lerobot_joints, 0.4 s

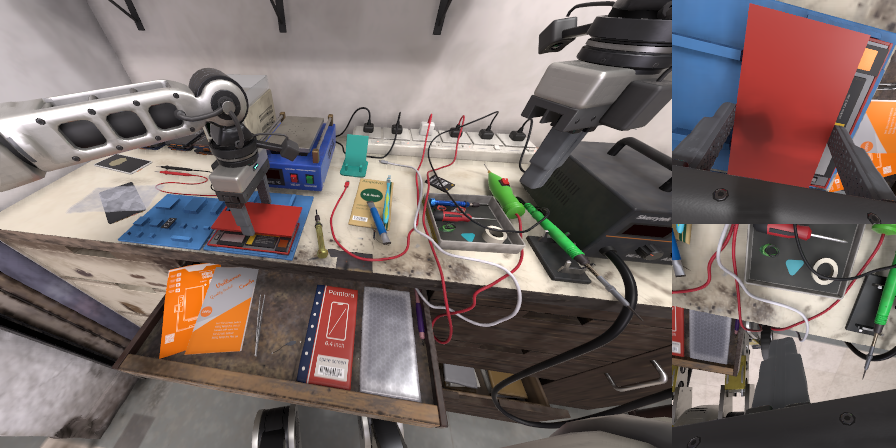R joints 139 70 -110 118 -64 105 39, 330 -300 271, 0 0 -100, 17 -98 0, 0. L joints 94 28 -90 91 -87 92 -43, 472 99 130, 1 0 -100, -96 28 -1, 81. Torso joints 228. Base. Head -8 45. Camera 121 -11 431, 70 -10 -71, -14 -99 0
{"right_j1.pos": 138.8, "right_j2.pos": 69.8, "right_j3.pos": -110.3, "right_j4.pos": 117.9, "right_j5.pos": -63.5, "right_j6.pos": 105.2, "right_j7.pos": 38.7, "right_grip.pos": 0, "left_j1.pos": 93.9, "left_j2.pos": 28.1, "left_j3.pos": -90.0, "left_j4.pos": 90.8, "left_j5.pos": -86.9, "left_j6.pos": 91.8, "left_j7.pos": -43.3, "left_grip.pos": 74, "t1.pos": 227.8, "forward.pos": 0.0, "left.pos": 0.0, "turn_left.pos": 0.0, "pan.pos": -8.0, "tilt.pos": 45.0}

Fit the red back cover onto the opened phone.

{"right_j1.pos": 138.8, "right_j2.pos": 69.8, "right_j3.pos": -110.3, "right_j4.pos": 117.9, "right_j5.pos": -63.6, "right_j6.pos": 105.2, "right_j7.pos": 38.7, "right_grip.pos": 0, "left_j1.pos": 94.1, "left_j2.pos": 31.7, "left_j3.pos": -91.5, "left_j4.pos": 98.4, "left_j5.pos": -86.4, "left_j6.pos": 90.5, "left_j7.pos": -39.4, "left_grip.pos": 71, "t1.pos": 227.8, "forward.pos": -0.1, "left.pos": 0.0, "turn_left.pos": 0.0, "pan.pos": -8.0, "tilt.pos": 45.0}
